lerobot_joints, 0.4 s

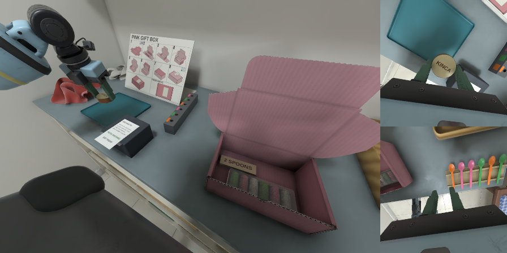R joints 143 72 -74 124 116 -114 59, 366 -336 185, 1 0 -100, -1 -100 0, 29. L joints 136 86 -79 107 90 -104 37, 440 513 138, 19 7 -98, 28 -96 -1, 55. Torso joints 319. Base. Head 27 43. Camera 215 38 374, 65 34 -69, 46 -89 0
{"right_j1.pos": 143.0, "right_j2.pos": 71.6, "right_j3.pos": -74.3, "right_j4.pos": 124.1, "right_j5.pos": 116.0, "right_j6.pos": -113.9, "right_j7.pos": 59.4, "right_grip.pos": 27, "left_j1.pos": 136.3, "left_j2.pos": 85.9, "left_j3.pos": -79.4, "left_j4.pos": 107.3, "left_j5.pos": 90.2, "left_j6.pos": -103.7, "left_j7.pos": 36.7, "left_grip.pos": 50, "t1.pos": 318.8, "forward.pos": 0.0, "left.pos": 0.0, "turn_left.pos": 0.0, "pan.pos": 27.5, "tilt.pos": 43.3}

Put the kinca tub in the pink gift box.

{"right_j1.pos": 142.2, "right_j2.pos": 71.6, "right_j3.pos": -73.5, "right_j4.pos": 124.2, "right_j5.pos": 115.8, "right_j6.pos": -114.0, "right_j7.pos": 59.4, "right_grip.pos": 27, "left_j1.pos": 142.2, "left_j2.pos": 78.7, "left_j3.pos": -83.9, "left_j4.pos": 123.2, "left_j5.pos": 97.1, "left_j6.pos": -102.9, "left_j7.pos": 57.8, "left_grip.pos": 47, "t1.pos": 319.3, "forward.pos": -0.2, "left.pos": -0.1, "turn_left.pos": 0.0, "pan.pos": 27.4, "tilt.pos": 43.3}
